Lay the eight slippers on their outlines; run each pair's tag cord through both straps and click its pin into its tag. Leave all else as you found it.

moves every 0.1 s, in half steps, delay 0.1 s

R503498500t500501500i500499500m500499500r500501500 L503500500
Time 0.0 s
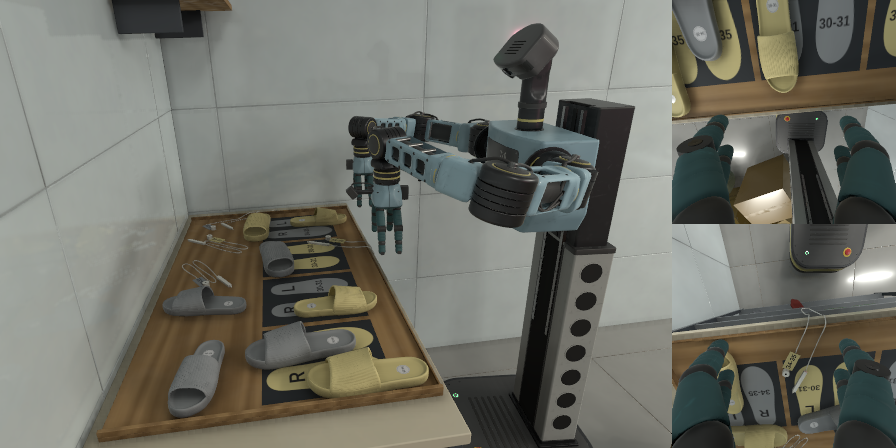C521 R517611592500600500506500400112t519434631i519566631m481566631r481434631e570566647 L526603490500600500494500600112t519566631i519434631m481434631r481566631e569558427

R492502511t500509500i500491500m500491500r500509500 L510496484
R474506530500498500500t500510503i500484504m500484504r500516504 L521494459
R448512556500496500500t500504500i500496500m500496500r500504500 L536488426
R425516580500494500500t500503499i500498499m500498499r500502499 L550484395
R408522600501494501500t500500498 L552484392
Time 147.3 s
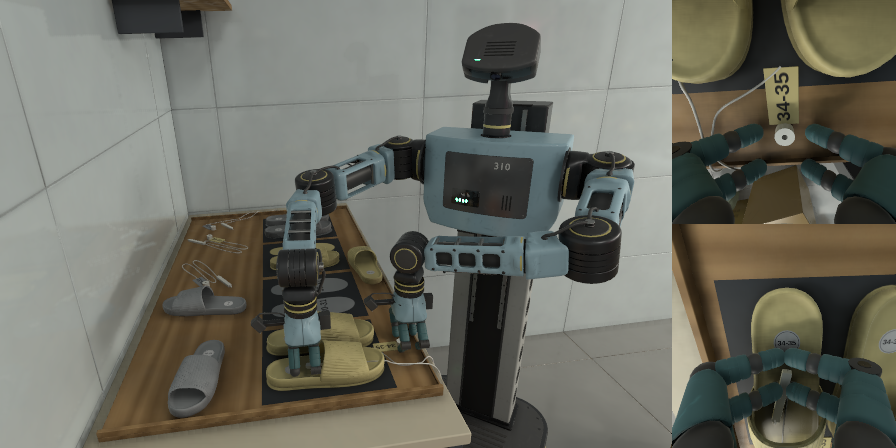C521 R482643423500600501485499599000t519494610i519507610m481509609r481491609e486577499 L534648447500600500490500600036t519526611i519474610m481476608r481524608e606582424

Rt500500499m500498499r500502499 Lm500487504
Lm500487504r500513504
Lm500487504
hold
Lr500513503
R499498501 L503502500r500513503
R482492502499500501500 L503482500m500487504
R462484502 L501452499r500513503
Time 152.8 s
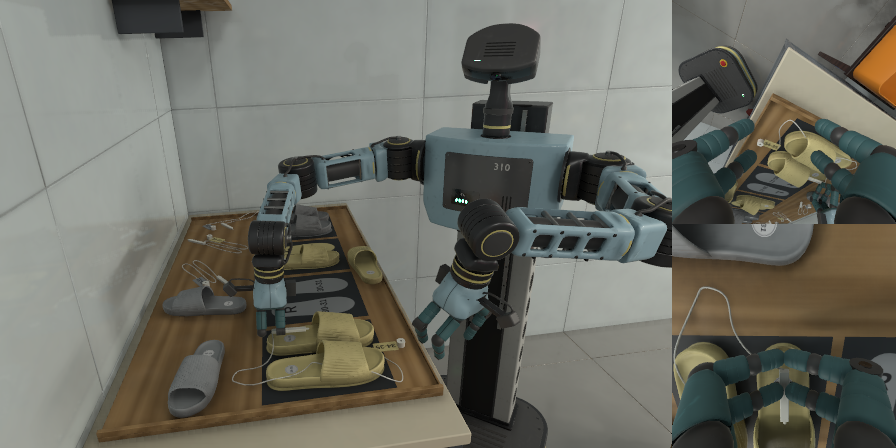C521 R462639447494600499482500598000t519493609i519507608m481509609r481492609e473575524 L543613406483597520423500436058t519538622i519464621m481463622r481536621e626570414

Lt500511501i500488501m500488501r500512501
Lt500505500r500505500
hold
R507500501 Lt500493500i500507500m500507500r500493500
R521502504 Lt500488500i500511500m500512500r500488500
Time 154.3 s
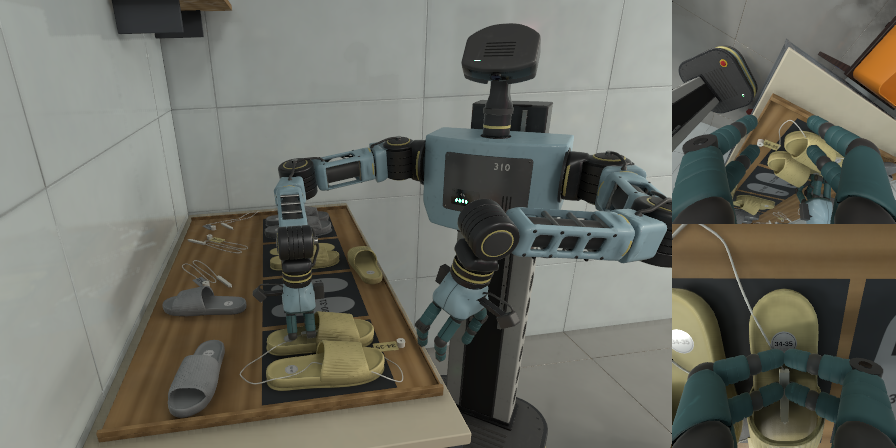C521 R477643449499600500482500598000t519493609i519507608m481509609r481492609e473576525 L543613406483597520423500436047t519530631i519466631m481466631r481532631e626570414

Lt500495500i500511500m500511500r500495500
Lt500497500i500506500m500506500r500495500
Li500502499m500503499r500497499
Rt500500499i500500499m500499499r500501499 Lt500494499i500506498m500506498r500492498
Rt500496500i500504500m500503500r500497500 Lt500498499i500504499m500504499r500497499
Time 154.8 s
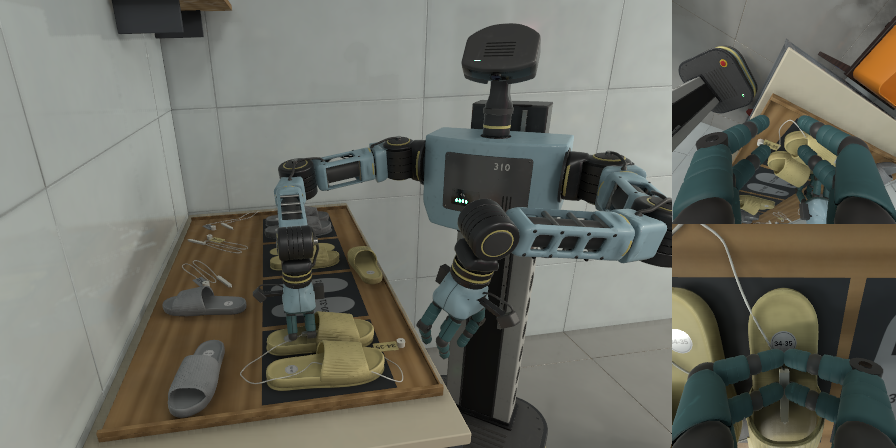C521 R478643449500600500482500598000t519493609i519507608m481509609r481492609e473576525 L543613406483597520423500436028t519521631i519477631m481477631r481523631e626570414

Rt500492500i500508500m500506500r500493500 Lt500496498i500509498m500508498r500493498
Rt500491501i500508501m500507501r500492501 Lt500503501i500499501m500499501r500501501
hold
Rm500503500r500497500 Lt500503501
hold
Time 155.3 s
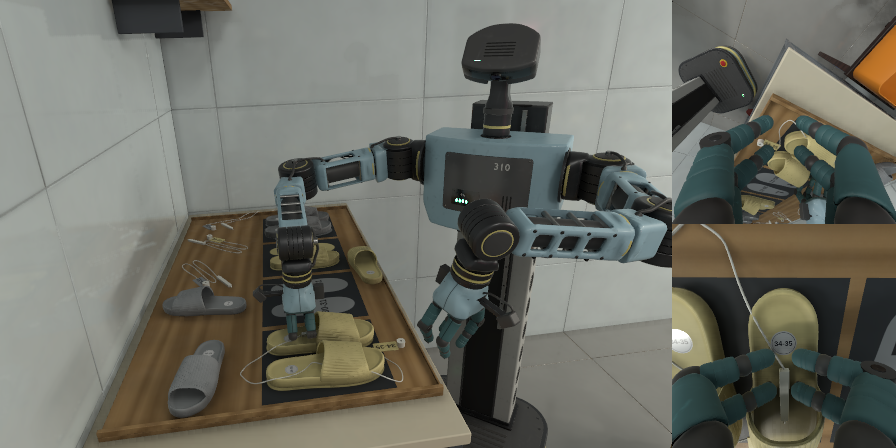C521 R477643449499600500482500598015t519484609i519515609m481515609r481484609e473576525 L543613406483597520423500436025t519521631i519480631m481480631r481520631e626570414

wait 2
R497478500 Lr500501500
R489454500
R480426497499498499500
R475410497e497462500
R477414497e499464496
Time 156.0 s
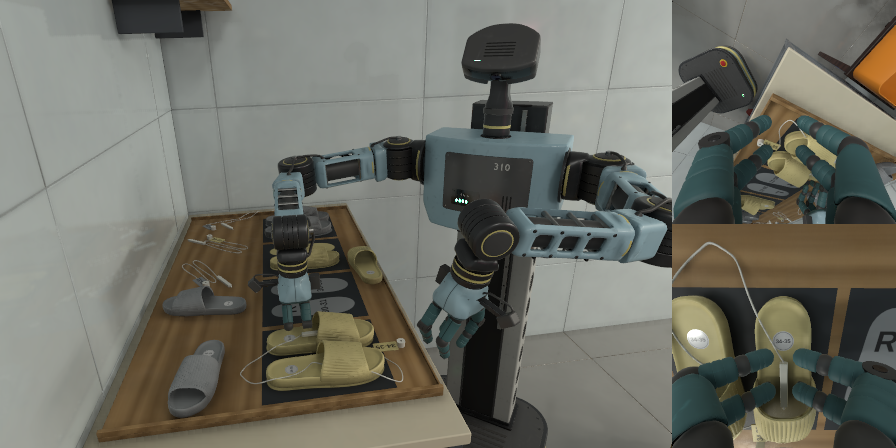C521 R475635449500600500482500598016t519484609i519516609m481516609r481484609e473574526 L543613406483597520423500436025t519521631i519479631m481480631r481521631e626570414

R482432499
R490458499
hold
hold
hold
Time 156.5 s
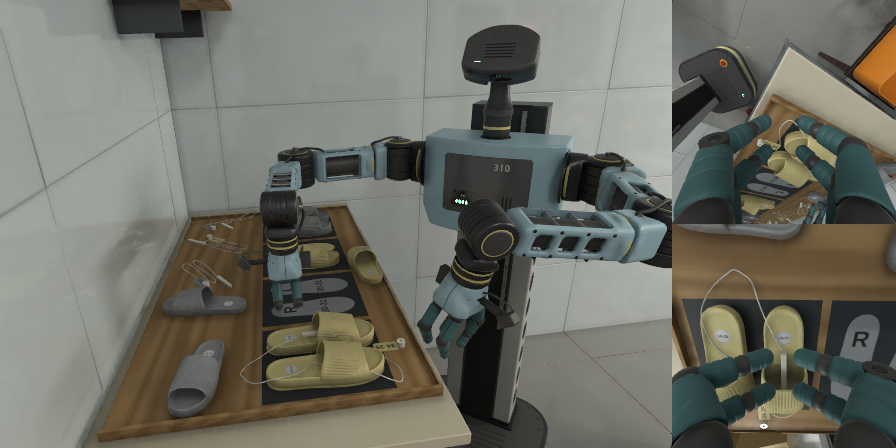C521 R472624448500600500481500598016t519484609i519516609m481516609r481484609e473569526 L543613406483597520423500436025t519521631i519479631m481480631r481521631e626570414

hold
R503500500501510490500t500490502i500511502m500511502r500490502
R503502497500520477500t500478512i500524514m500524514r500477514
R501504493501536462500t500471520i500535522m500534522r500466522
R500508492501546450500t500462518i500540518m500540518r500460518
R500510492501554442500t500471510i500531510m500531510r500468510
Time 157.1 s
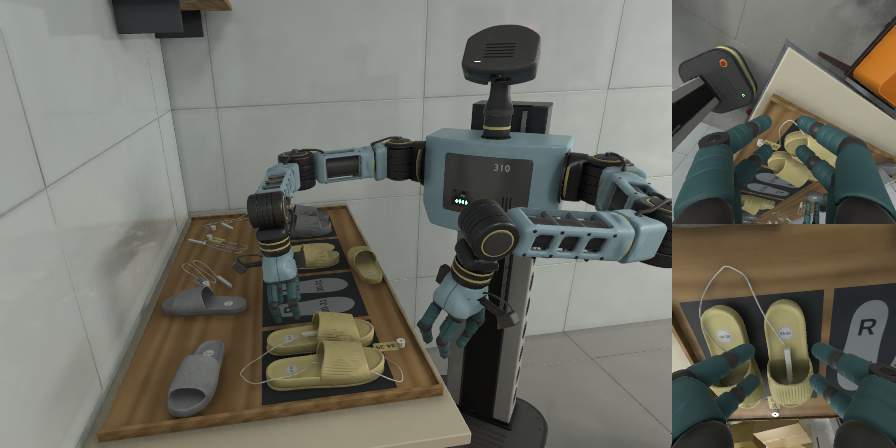C521 R472625448514599499494502600066t519459625i519541626m481541626r481460626e473570525 L543613406483597520423500436025t519521631i519479631m481480631r481521631e626570414

R501510493499556438500i500519502
R503510491499558438500t500493500m500508500
R503510491499558438500
R503512491501558439500
R503512491501554442500
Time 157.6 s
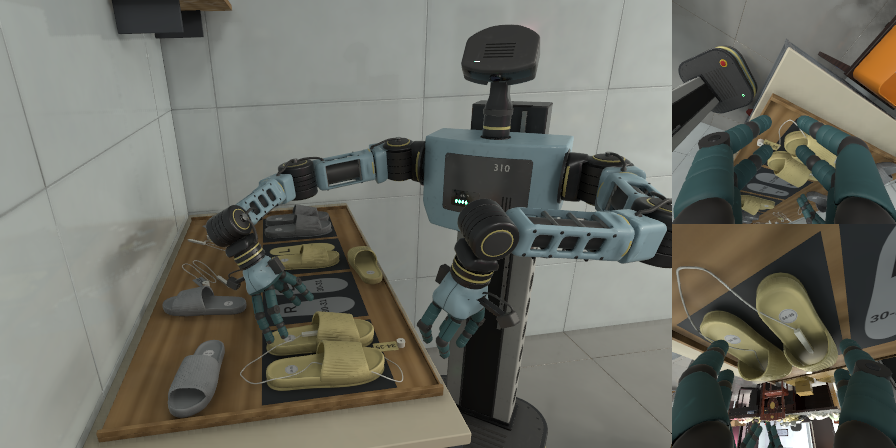C521 R473627445553583485535494594112t519434631i519566631m481566631r481434631e473576524 L543613406483597520423500436025t519521631i519479631m481480631r481521631e626570414

R503508494501544453500
R503506497501532465500
R503502500500520480500
hold
hold
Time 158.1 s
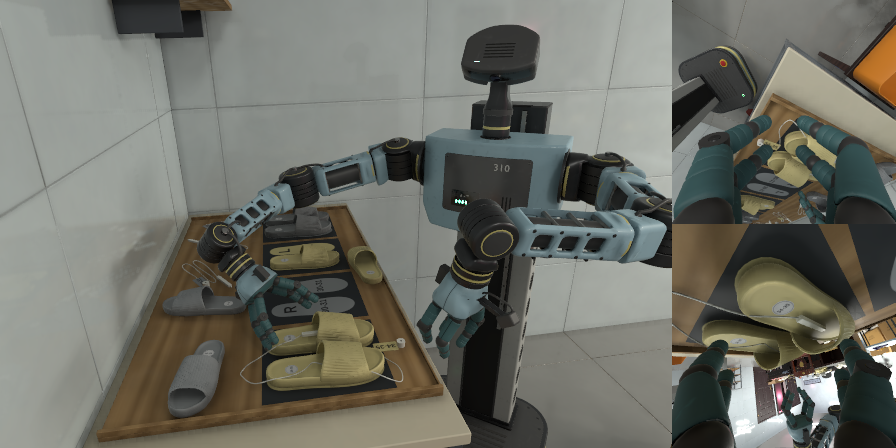C521 R473628444569566469555481581112t519434631i519566631m481566631r481434631e474582527 L543613406483597520423500436025t519521631i519479631m481480631r481521631e626570414

hold
Rt500505500i500506497m500506498r500494497
Rt500513502i500516492m500516492r500483491
Rt500529504i500519489m500519489r500481489
Rt500537502i500518488m500518488r500482488
Rt500536499i500514490m500515490r500487490
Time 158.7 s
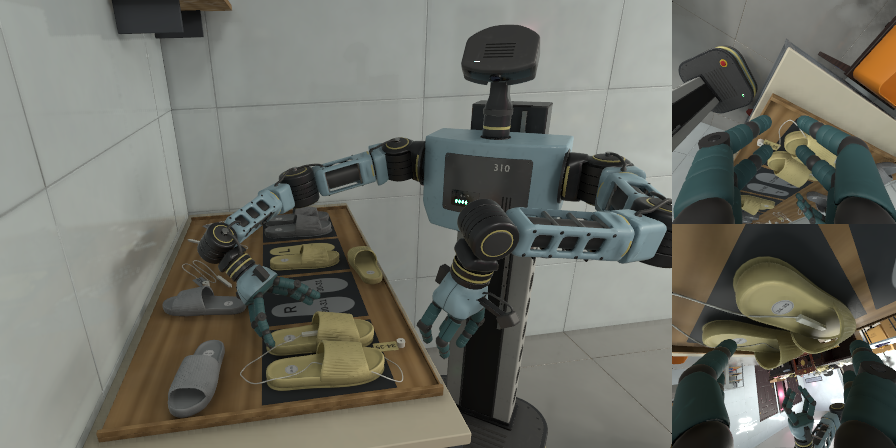C521 R474628444569566469555481581112t519447633i519578625m481577626r481421625e474582527 L543613406483597520423500436025t519521631i519479631m481480631r481521631e626570414

Rt500535492
Rt500533488r500495496
Rt500528487
Rt500518491
hold
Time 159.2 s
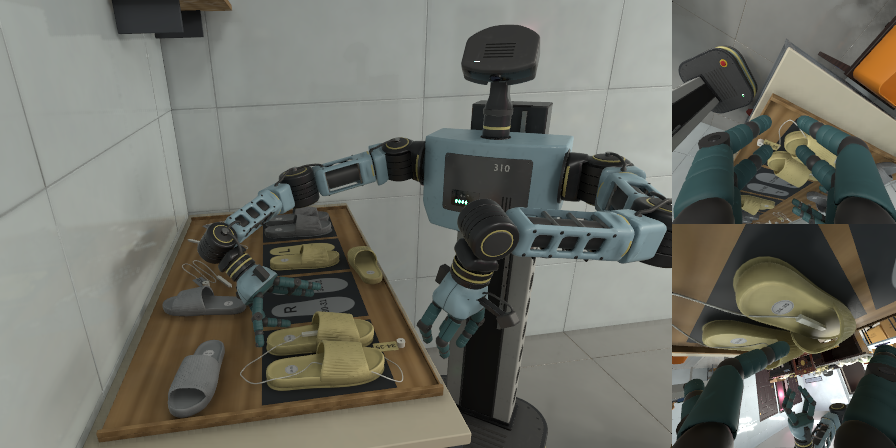C521 R474628444569566469555481581074t519502624i519592615m481592615r481408615e474582527 L543613406483597520423500436025t519521631i519479631m481480631r481521631e626570414

hold
R507518501499500499500
R511538503
R517550503
R520548505
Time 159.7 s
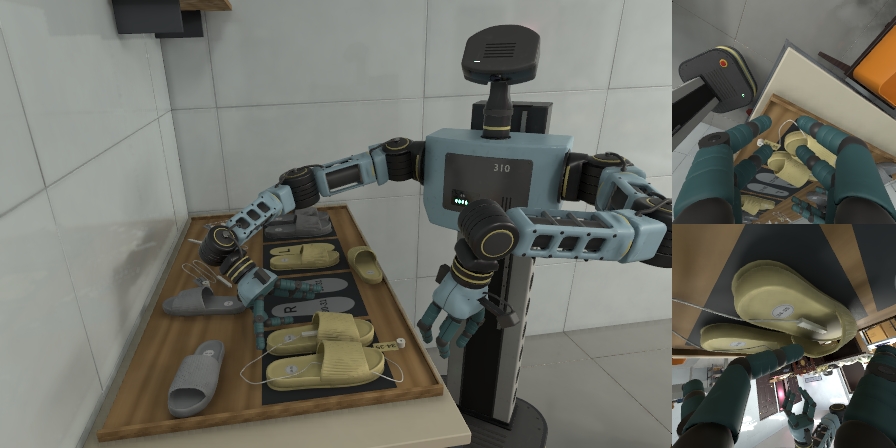C521 R474631444569565468555481581065t519511619i519592615m481592615r481408615e474583527 L543613406483597520423500436025t519521631i519479631m481480631r481521631e626570414

R526532505
R530516507
R537502508
R541498509
R545498511
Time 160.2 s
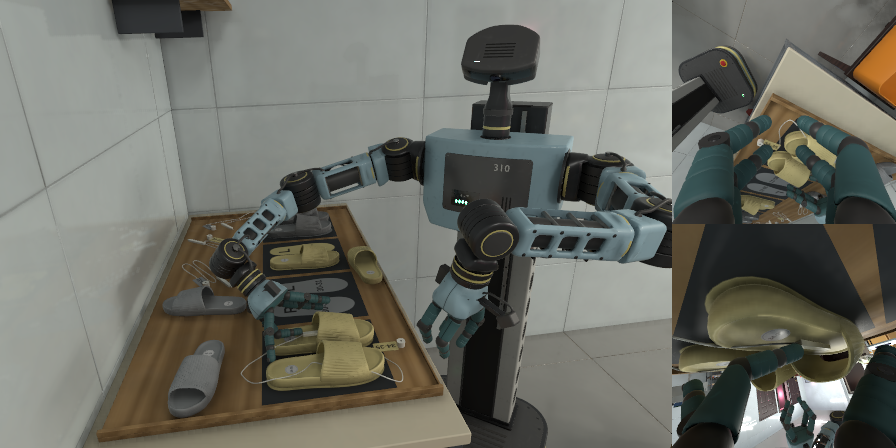C521 R479637444569565468555481581065t519511619i519592615m481592615r481408615e474586530 L543613406483597520423500436025t519521631i519479631m481480631r481521631e626570414

R548498511
R551498511
R551498511
R550498509
R544498509
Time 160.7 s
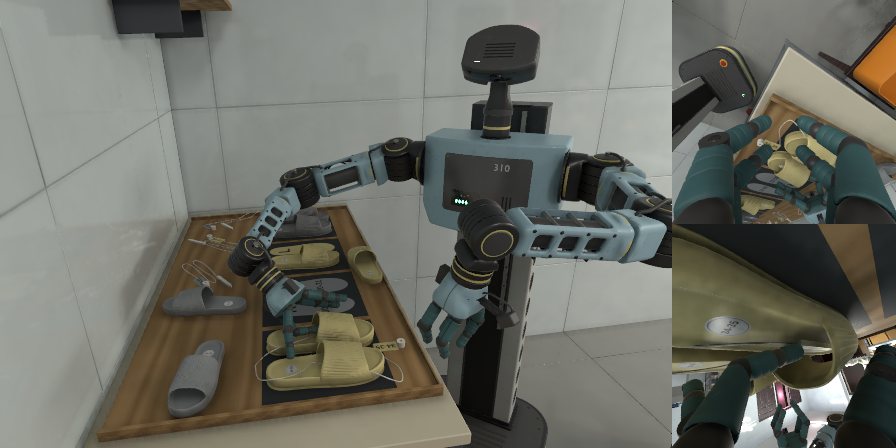C521 R489637446569565468555481581065t519511619i519592615m481592615r481408615e473585536 L543613406483597520423500436025t519521631i519479631m481480631r481521631e626570414

R533498507
hold
hold
hold
hold
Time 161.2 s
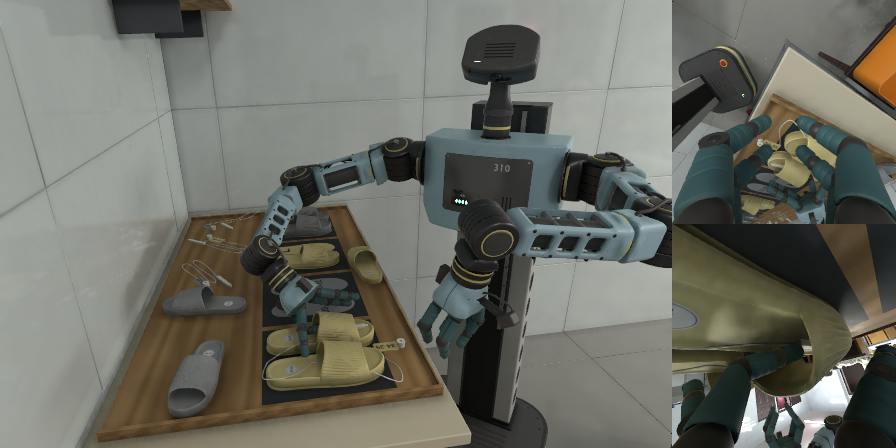C521 R494637447569565468555481581065t519511619i519592615m481592615r481408615e473585538 L543613406483597520423500436025t519521631i519479631m481480631r481521631e626570414

R480496497
R459492493
R438480489
R431466488
R436440491
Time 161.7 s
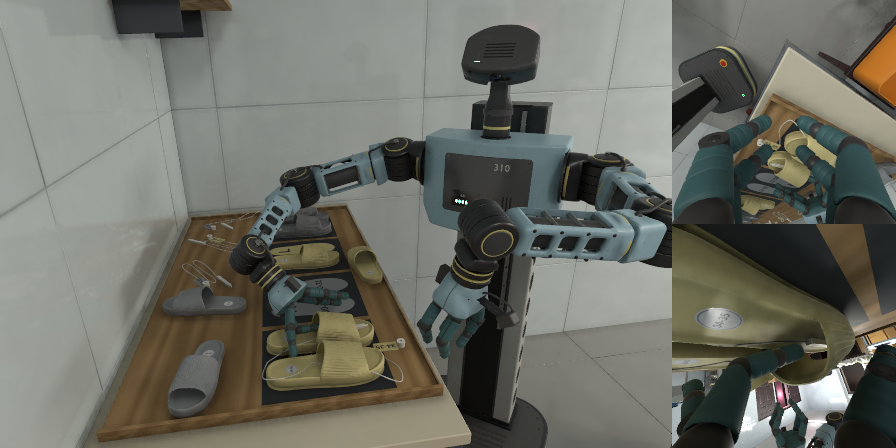C521 R487636446569565468555481581065t519511619i519592615m481592615r481408615e473585536 L543613406483597520423500436025t519521631i519479631m481480631r481521631e626570414

R449420492
R465418493
R477432495
R489458497
hold
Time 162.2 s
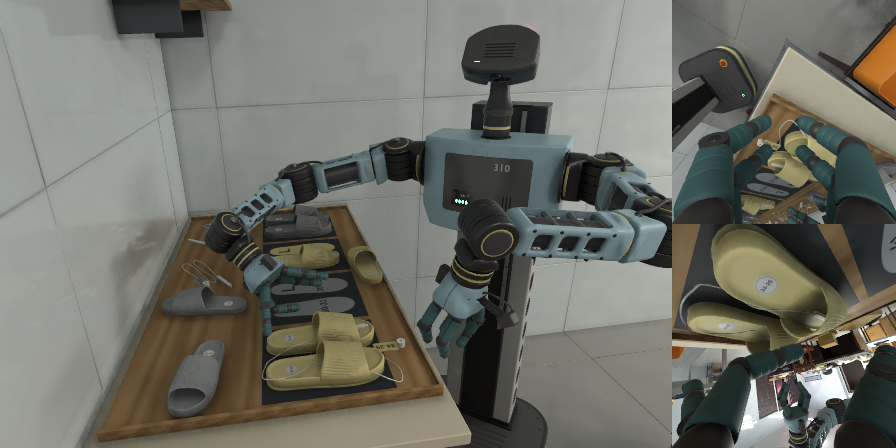C521 R478623445569565468555481581065t519511619i519592615m481592615r481408615e473581532 L543613406483597520423500436025t519521631i519479631m481480631r481521631e626570414

hold
hold
hold
R521498507500488511500t500484497i500462516m500462516r500538516
R540498514499476524500t500473490e497482503
R567496520499460541500t500475490
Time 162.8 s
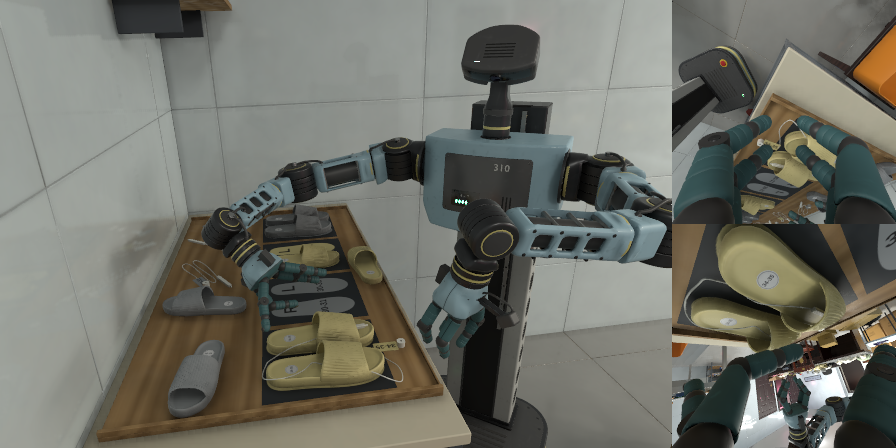C521 R477620445569566469554482582063t519508619i519587619m481587619r481413619e472580531 L543613406483597520423500436025t519521631i519479631m481480631r481521631e626570414

R587494529498448554500i500482502m500482502r500519503
R604494534498438565500i500487500m500487500r500515501
R611494538497434569500i500488499m500488499r500513498
R614496538498432571500i500487493m500487493r500513492
R612498540498432571500i500486487m500486487r500515486
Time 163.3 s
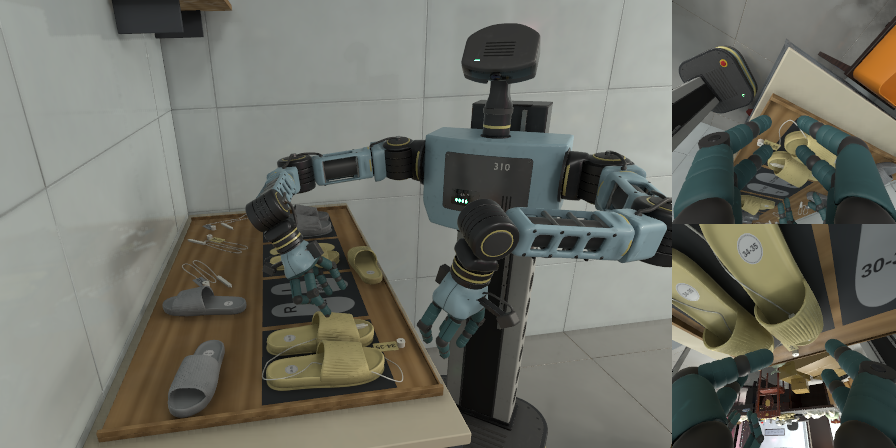C521 R494620451546588490525498597049t519483609i519549631m481549631r481452631e472574533 L543613406483597520423500436025t519521631i519479631m481480631r481521631e626570414

R608510538498434568500i500483483m500483483r500516483
R598524534499440561500i500487485m500487485r500513486
R568538525499460541500i500490489m500490489r500509490
R537546514500478523500i500492493m500492493r500508494
R513536507i500491497m500491497r500508497
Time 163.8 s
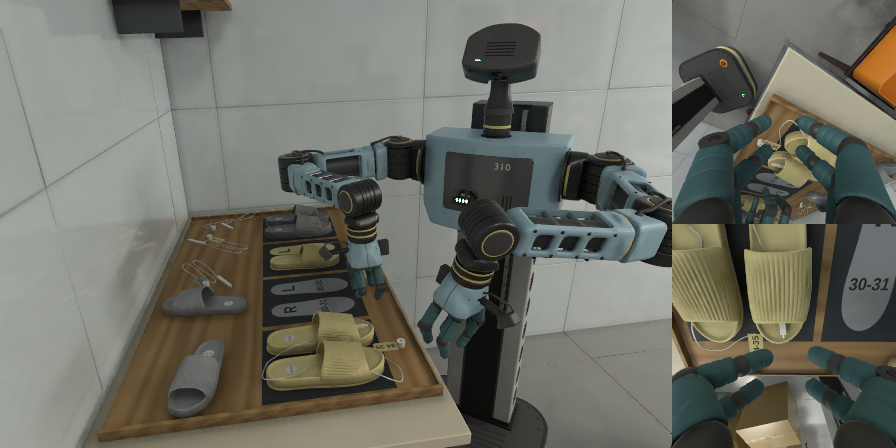C521 R514624458503600500480501598028t519483609i519528612m481528613r481473612e473571524 L544613406483597520423500436025t519521631i519479631m481480631r481521631e626570414

Ri500496499m500496499r500504499
Rt500505497i500494496m500494496r500506496
Rt500501500i500495500m500495500r500505500
Rt500504498i500493496m500493496r500507496
Rt500497501i500497501m500497501r500502501
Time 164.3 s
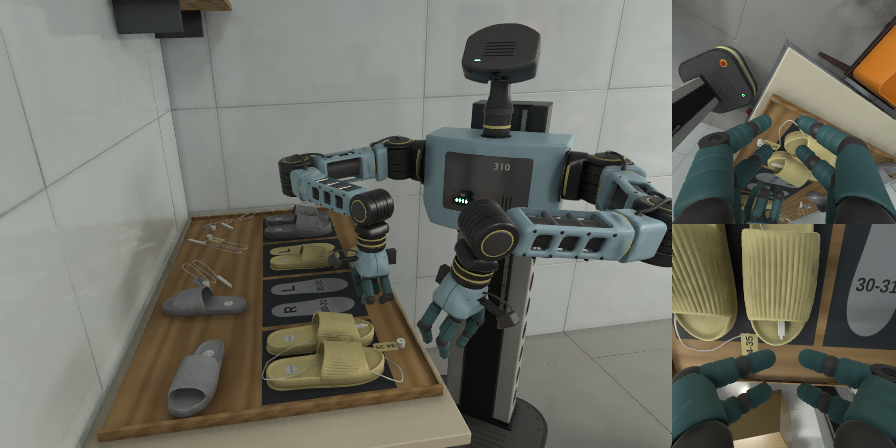C521 R516628459500600500477500597017t519486608i519519608m481519608r481481608e474573522 L543613406483597520423500436025t519521631i519479631m481480631r481521631e626570414

R499512499i500499501m500499501
R494532497499498499500
R493554496499496499500t500499501
R491566497
R493564499500498500500
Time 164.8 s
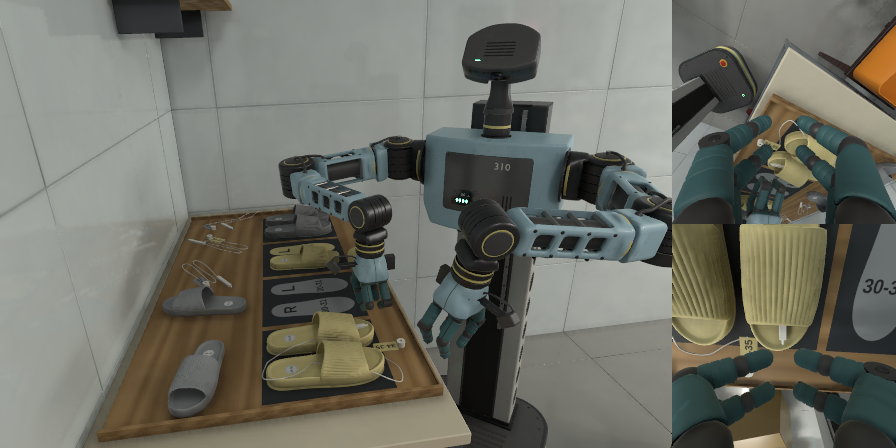C521 R515633458500600500476500597017t519483609i519516609m481516609r481483609e474575523 L544613406483597520423500436025t519521631i519479631m481480631r481521631e626570414

R496552501
R500534503
R501518501
R501506501
hold
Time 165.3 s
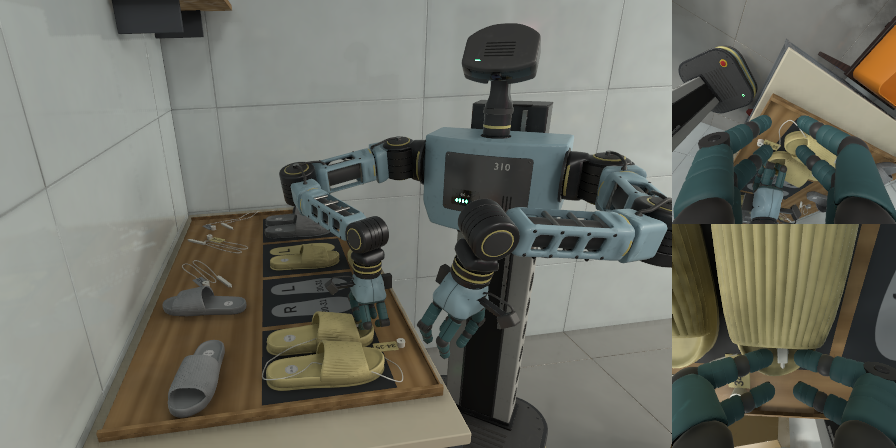C521 R514643458500600500475500597017t519483609i519516609m481516609r481483609e474579523 L543613406483597520423500436025t519521631i519479631m481480631r481521631e626570414

hold
Rt500505500i500495500m500495500r500505500
hold
Rt500505500i500495500m500495500r500505500
Rt500505500i500495500m500495500r500505500
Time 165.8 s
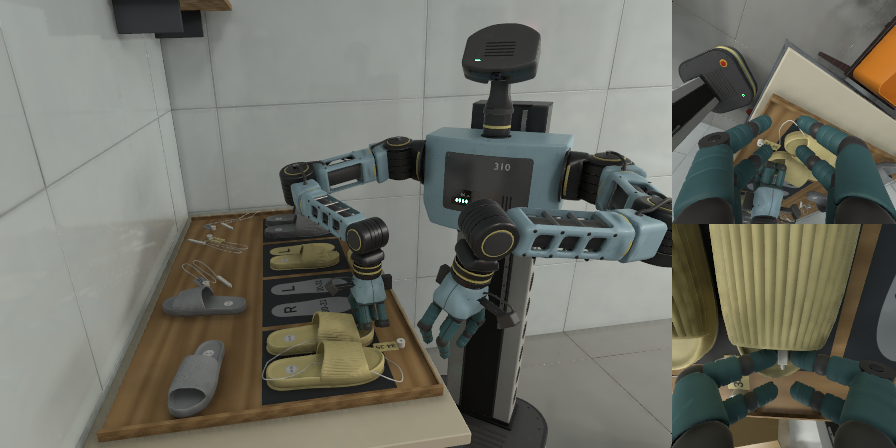C521 R514643458500600500475500597009t519487609i519513609m481513609r481487609e474579523 L544613406483597520423500436025t519521631i519479631m481480631r481521631e626570414

Rt500505500i500495500m500495500r500505500
Rt500505500i500495500m500495500r500505500
Rt500499500i500501500m500495500r500505500
Rt500500499i500499500m500499500r500501500
Rt500502498i500497498m500498498r500502498
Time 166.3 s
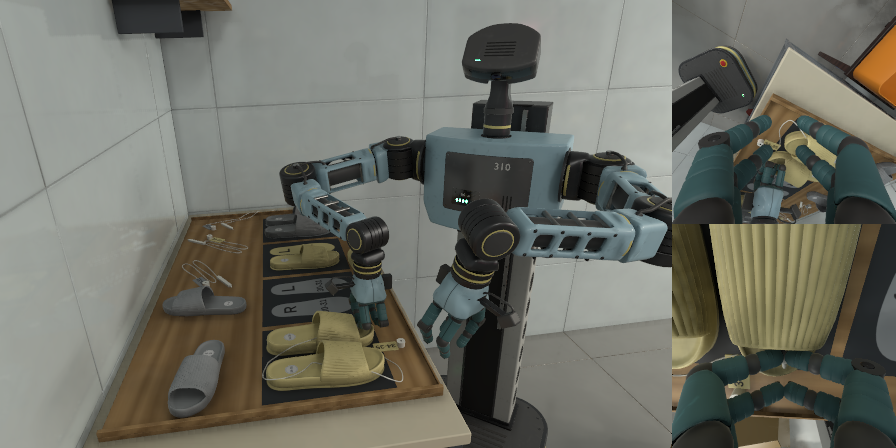C521 R514643458500600500475500597001t519492609i519509609m481507609r481493609e474579523 L544613406483597520423500436025t519521631i519479631m481480631r481521631e626570414

Rt500504498i500495497m500497497r500503497
Ri500496498
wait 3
R516496504e501496493
R531490508e504490484
R550488512e505494480
R560490513
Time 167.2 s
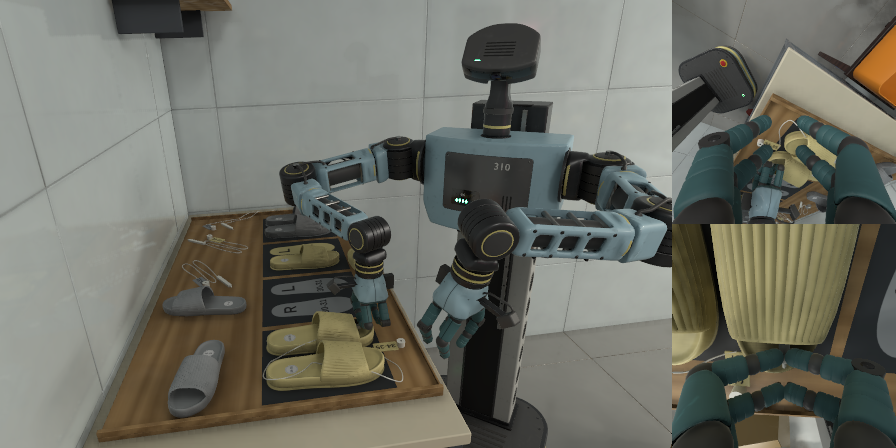C521 R515643458500600500475500597000t519492609i519509609m481506608r481493608e474578522 L543613406483597520423500436025t519521631i519479631m481480631r481521631e626570414

R561492512
R554494511
R537496508
hold
R507498504
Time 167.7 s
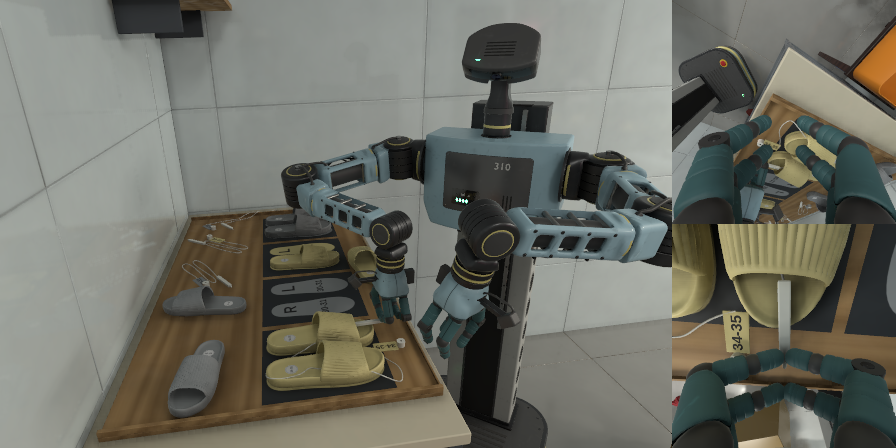C521 R526641460500600500475500597000t519492609i519509610m481506608r481493608e476578517 L544613405483597520423500436025t519521631i519479631m481480631r481521631e626570414

hold
hold
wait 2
R511498503
R521496504
R528494505
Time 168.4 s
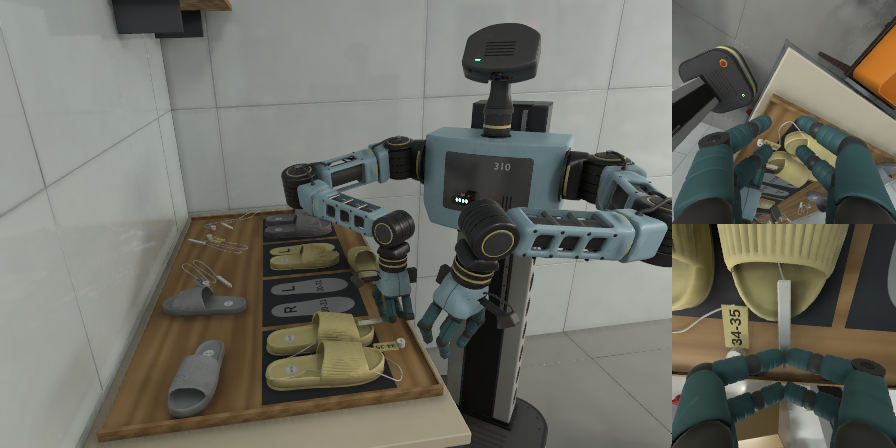C521 R528641461500600500475500597000t519493609i519509610m481506608r481493608e476578517 L544613406483597520423500436025t519521631i519479631m481480631r481521631e626570414

R531492505t500502499i500495496
R531492505
R528494505
R520496505
hold
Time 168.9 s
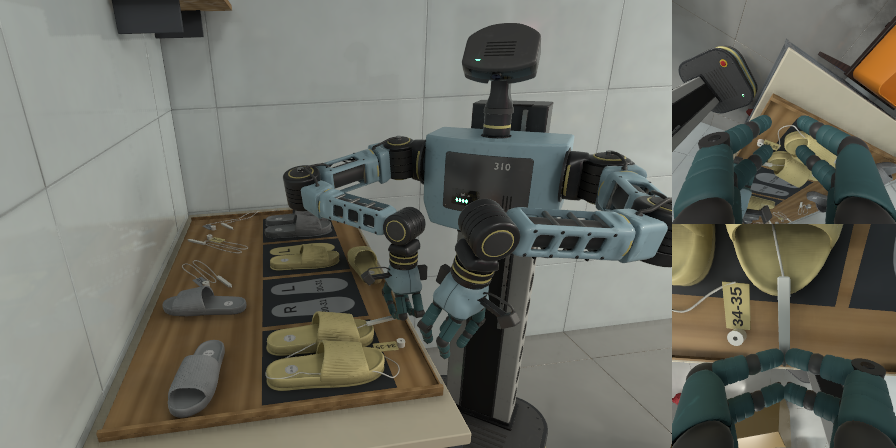C521 R533640461500600500475500597000t519492609i519509609m481506608r481493608e478579513 L544613406483597520423500436025t519521631i519479631m481480631r481521631e626570414

hold
hold
hold
hold
hold
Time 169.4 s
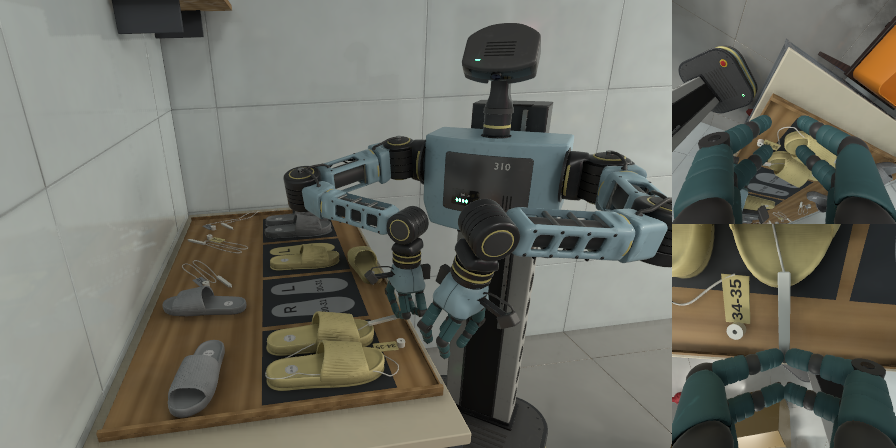C521 R535640462500600500475500597000t519492609i519509609m481506608r481493608e478579513 L544613406483597520423500436025t519521631i519479631m481480631r481521631e626570414

hold
hold
hold
hold
hold
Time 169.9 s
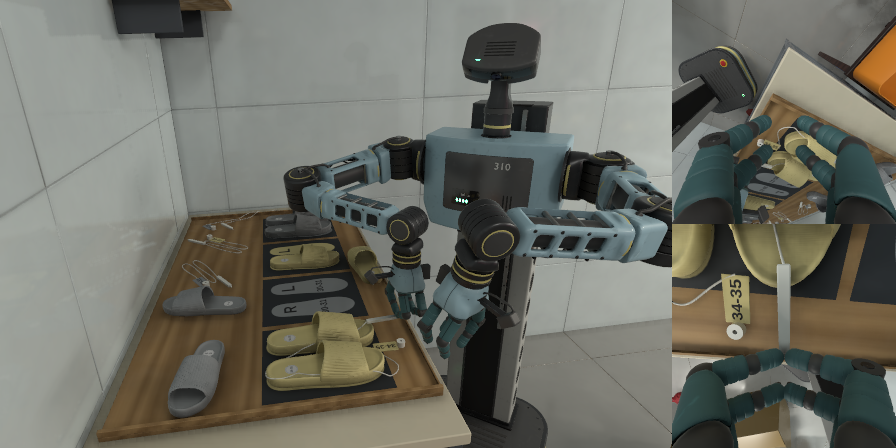C521 R535640462500600500475500597000t519492609i519509609m481506608r481493608e478579513 L544613406483597520423500436025t519521631i519479631m481480631r481521631e626570414

hold
hold
hold
R497488503493484502500
R490476504484468504500
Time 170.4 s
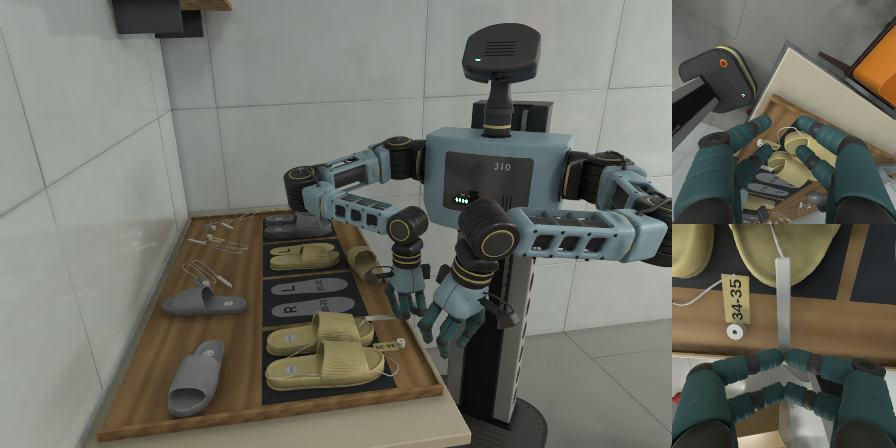C521 R535640462500600500475500597000t519492610i519509609m481506608r481493608e478579513 L544613406483597520423500436025t519521631i519479631m481480631r481521631e626570414

R482460507475444509500
R475448509466426512500
R470444505459412513500
R467450499455408515500 L500498506501500501500
R469466486455404515500 L490494519507500507500
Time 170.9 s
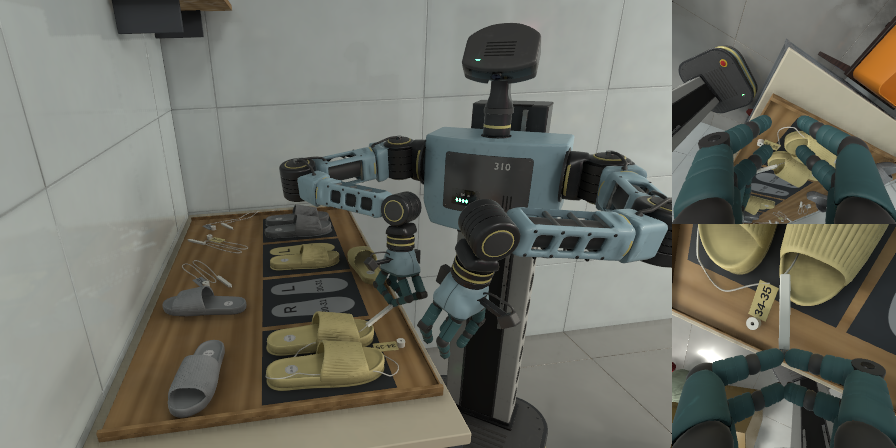C521 R531632462499598481439514578000t519492610i519509609m481506608r481493608e474574523 L544613406483597520423500436025t519521631i519479631m481480631r481521631e626570414

R469482475455404515500 L479488536516500513500
R471494464455404515500 L470484551523500520500
R470504457454404516500e500498572 L464482563527500524500
R468508452454404516500 L461480568530500526500
R468510449454404516500 L460480570533500526500
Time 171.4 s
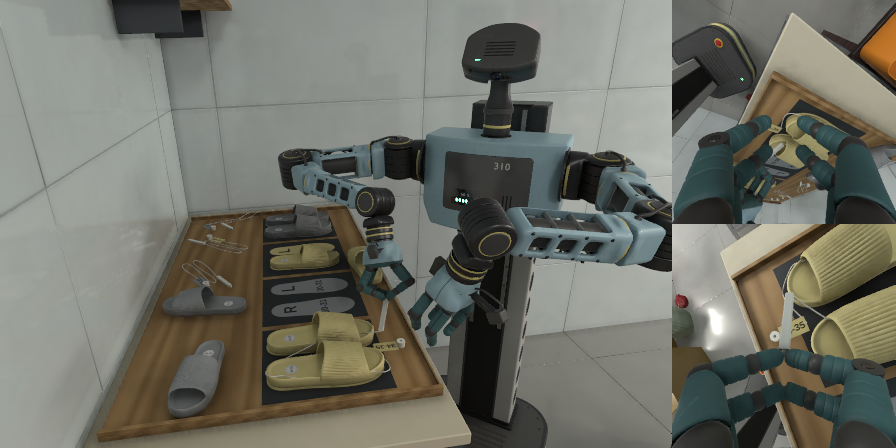C521 R524628456513588454403522514000t519492610i519509609m481506608r481493608e471573542 L539611413475592530423500436025t519521631i519479631m481480631r481521631e626572415

R470508451455406515500t500503497i500496498 L460480570533500526500
R470508454456412513500 L460482570533500526500
R474506461462430510500 L464484563529500522500
R481504471470448507500 L472486551523500520500
R491502483482470504500 L483488531514500514500
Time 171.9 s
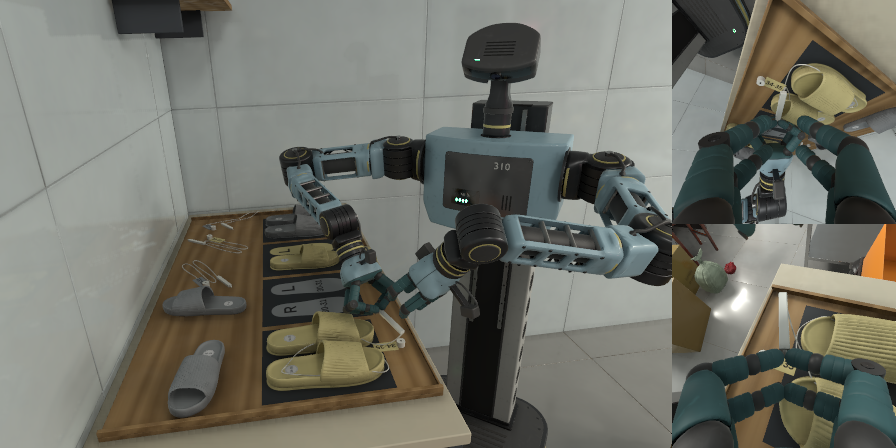C521 R519629446539574445415506448000t519493609i519509610m481506608r481493608e471574547 L529607428459577549423500436025t519521631i519479631m481480631r481521631e626579415

R498500493492484503500 L495494517509500508500
hold
hold
hold
hold
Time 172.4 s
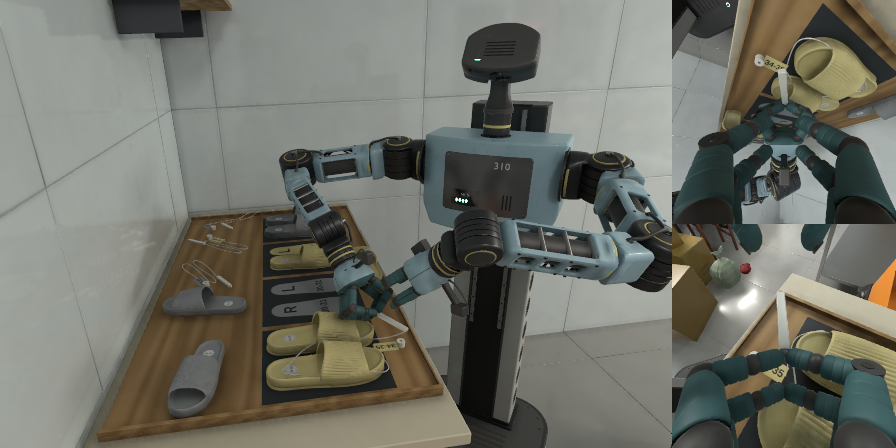C521 R517630444545571445423500436000t519493608i519509610m481506608r481493608e471575546 L527606432455571554423500436025t519521631i519479631m481480631r481521631e626581416

R504498504507516498500 L514504483493500493500
R507496510516534496500 L525510463483500486500
R511494514527558490500 L543516433469500475500
R514492520535576487500 L557522413460500467500
R516492521539590485500t500502499i500495496 L564524403456500462500
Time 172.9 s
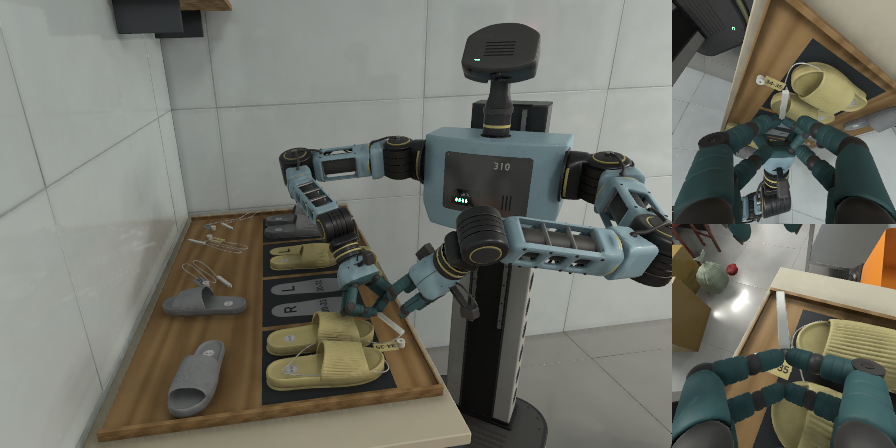C521 R518629445536575444411508454000t519493608i519509610m481506608r481493608e471574546 L531608425462580546423500436025t519521631i519479631m481480631r481521631e626579415

R514490520539596485500e499490458 L562526402456500462500
R516492518541598484500e499490443 L553520417461500468500
R514492520541598484500e502488432 L540516439469500475500
R516492518544598484500 L525508466
R514492520544596484500 L513504484
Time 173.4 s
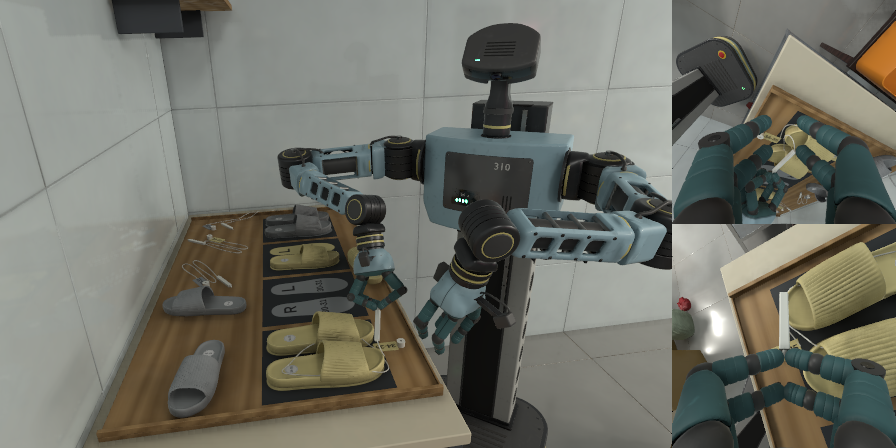C521 R520628449509588454406523524000t519492609i519509609m481506608r481493608e471572538 L542613407481596522423500436025t519521631i519479631m481480631r481521631e626571415

R514492520544596484500
R514492520542596485500 L503500500499500499500
R514492520544596484500
R513492518542594485500
R512496517538584487500 L501498501
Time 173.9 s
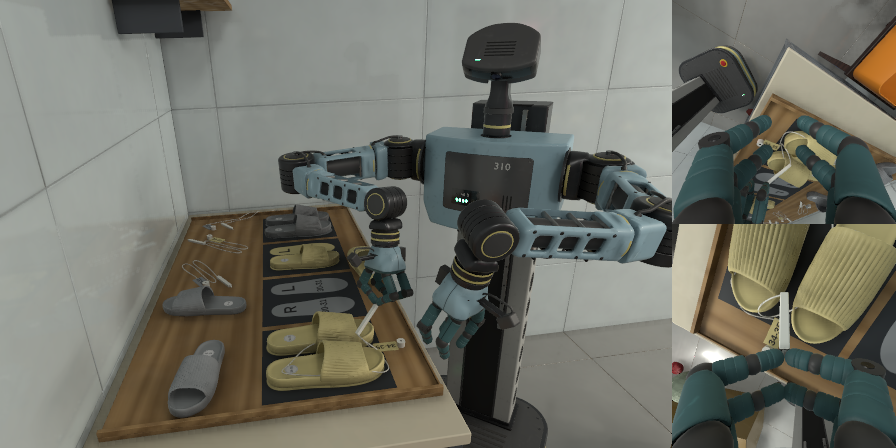C521 R522627454498598482448514584000t519492609i519509609m481506608r481493608e473571523 L543613405484597520423500436025t519521631i519479631m481480631r481521631e626570415

R510502513531568488500e512498464
R507514510521544493500
R504526507511524497500
R507534504i500497499
R513536504t500502499i500498499
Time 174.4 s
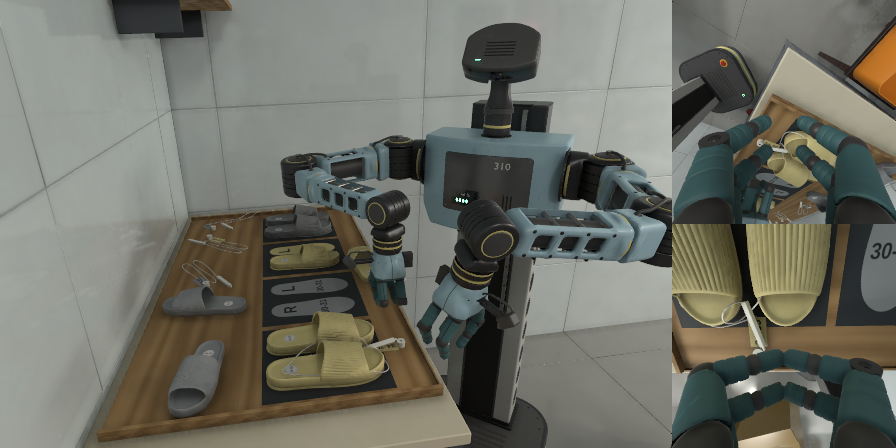C521 R524630456500600500484500599000t519494608i519507608m481506608r481493608e476571516 L543613405484597520423500436025t519521631i519479631m481480631r481521631e626570415

R517534503
R521534504
R520536505
R517536505t500501500i500499499m500499499r500501499
R513536504
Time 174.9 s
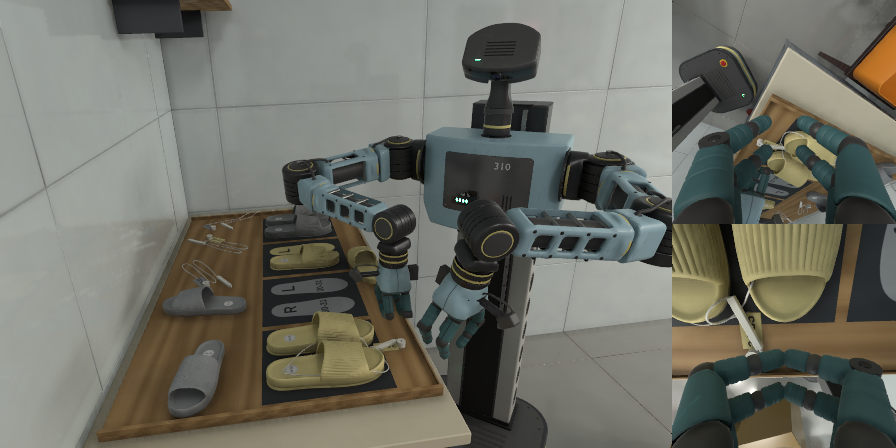C521 R527637457500600500485500599000t519494608i519507608m481506608r481493608e477575514 L543613405484597520423500436025t519521631i519479631m481480631r481521631e626570415

R509538503
R504538501
R501536501i500498499m500498499
R501524501
hold
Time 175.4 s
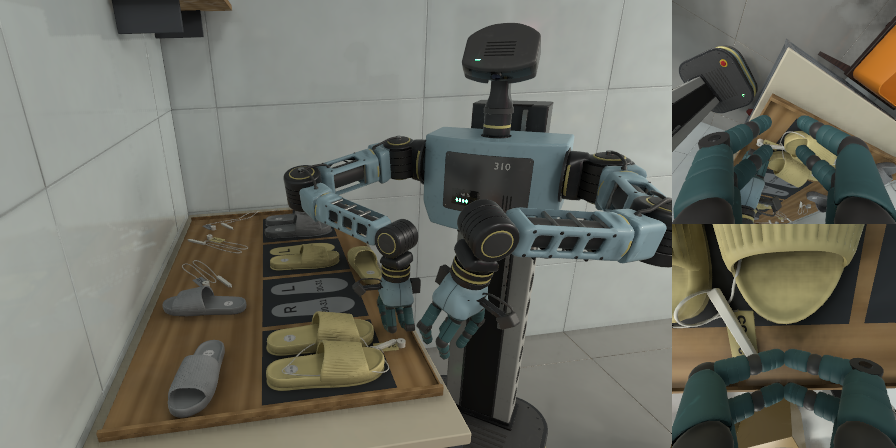C521 R528645457500600500485500599000t519494609i519507608m481506608r481493608e478578513 L543613405484597520423500436025t519521631i519479631m481480631r481521631e626570415

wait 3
Rt500500499i500499500m500499500r500501500
Rt500496500i500503500m500504500r500497500
Rt500491501i500508501m500509501r500492501
Rt500491501i500509501m500510501r500491501
hold
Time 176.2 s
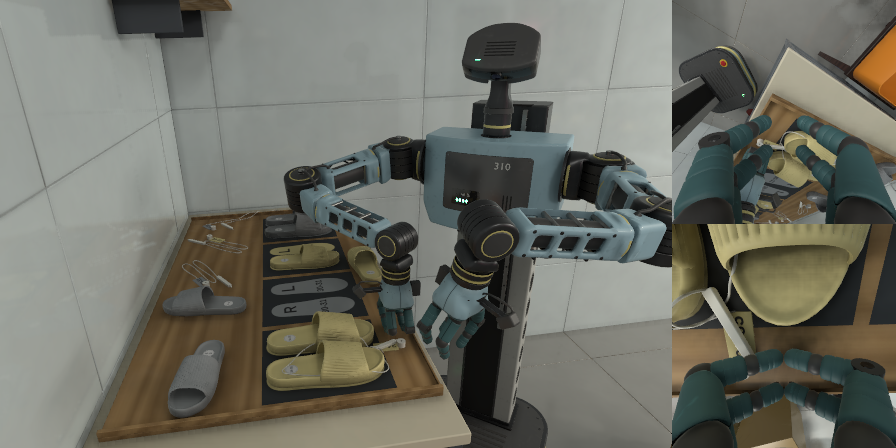C521 R528646457500600500485500599003t519490609i519509609m481509609r481491608e478579513 L543613405484597520423500436025t519521631i519479631m481480631r481521631e626570415

Rt500497500i500504500m500504500r500496500
hold
hold
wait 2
R501476501
R501450501
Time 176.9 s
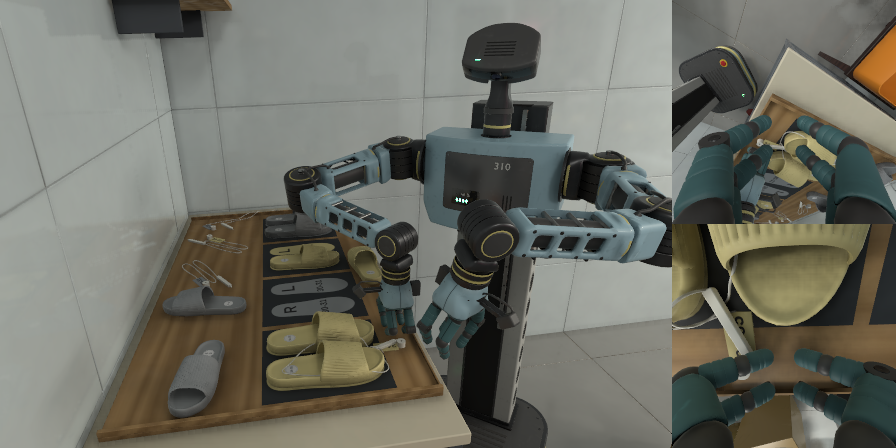C521 R528646457500600500485500599017t519484609i519517609m481517609r481484609e478579513 L543613405484597520423500436025t519521631i519479631m481480631r481521631e626570415

R501416501
R501394501
R506402503
R507430504
R506476503
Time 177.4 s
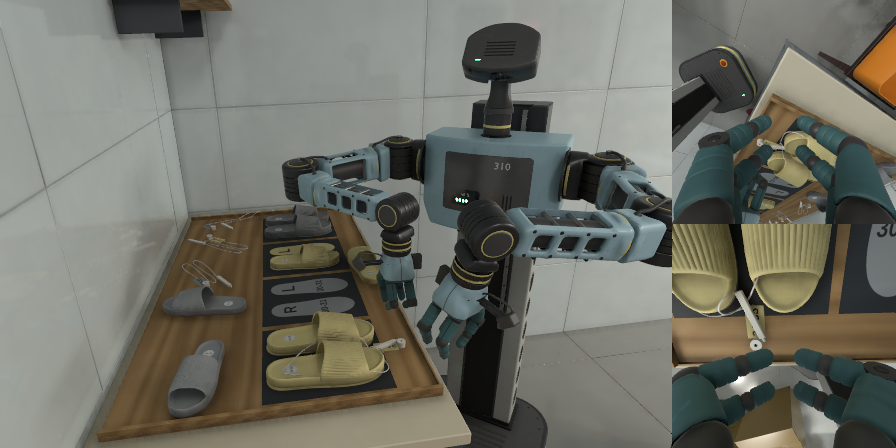C521 R529629457500600500485500599017t519484609i519517609m481517609r481484609e477573513 L543613405484597520423500436025t519521631i519479631m481480631r481521631e626570415

R504512501
R501524501
R501516501
hold
hold
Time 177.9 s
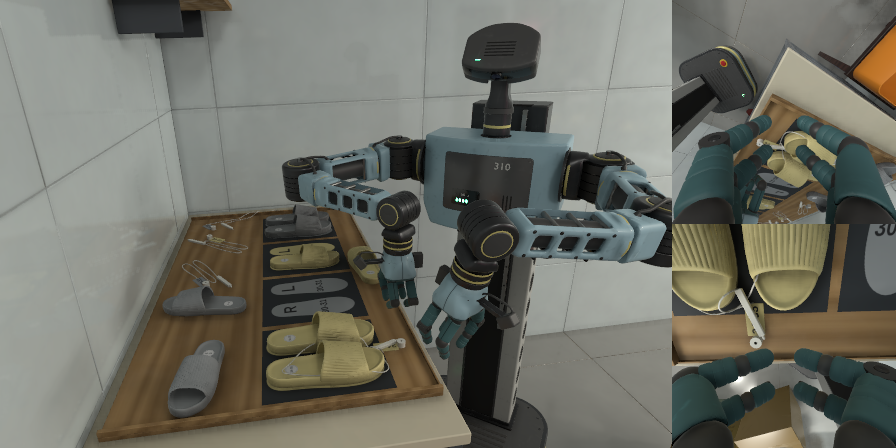C521 R529630457500600500485500599017t519484609i519517609m481517609r481484609e477573513 L543613405484597520423500436025t519521631i519479631m481480631r481521631e626570415

hold
R501504493500490500500t500501500i500499500m500499500r500501500
R503510483499478499500
R504518470499466499500e512500476
R504522465499460499500
R504520467499462501500
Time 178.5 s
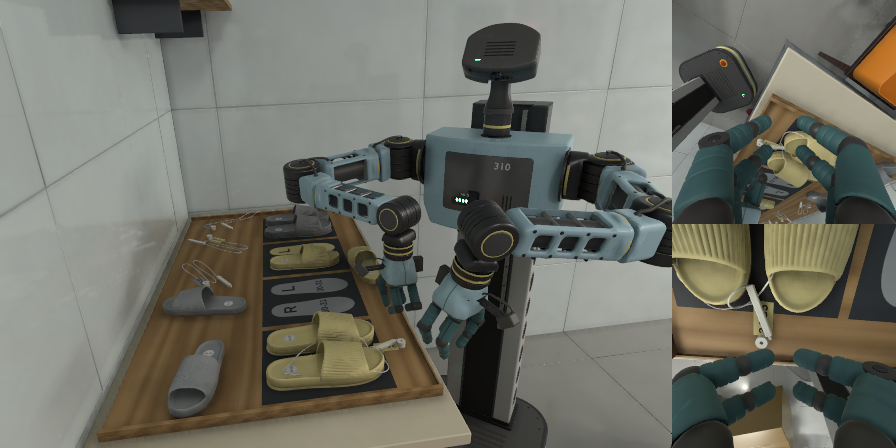C521 R529632454501600500472500596015t519485609i519516609m481516609r481484609e478573511 L543613405484597520423500436025t519521631i519479631m481480631r481521631e626570415

R503516475499468501500
R503508486499480501500
R503504494
R501500499
hold
